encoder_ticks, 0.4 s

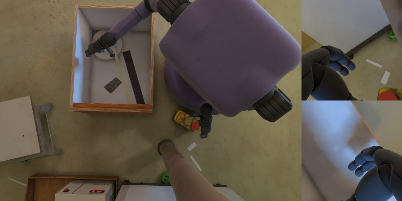R joints 5 30 8 90 1 -44 35, 475 -521 395, -2 -16 -99, 88 -48 6, 63, tips 17 1 106, 26 80 107, 7 80 107. L joints -4 13 -31 103 -41 -79 102, 335 228 349, -1 0 -100, -52 -85 1, 63, tips 17 -1 106, 26 -80 107, 7 -80 107. Torso joints 76. Camera 527 0 1787, -6 -7 -100, -72 69 0
2101,2385,2137,3077,2061,1547,2446,63,17,1,106,26,80,107,7,80,107,1999,2191,1692,3216,1577,1153,3210,63,17,-1,106,26,-80,107,7,-80,107,76

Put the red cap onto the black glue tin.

2091,2368,2177,3125,2068,1544,2423,63,17,1,106,26,79,106,7,79,106,1997,2195,1691,3246,1556,1155,3220,63,17,-1,106,26,-79,107,7,-80,107,35
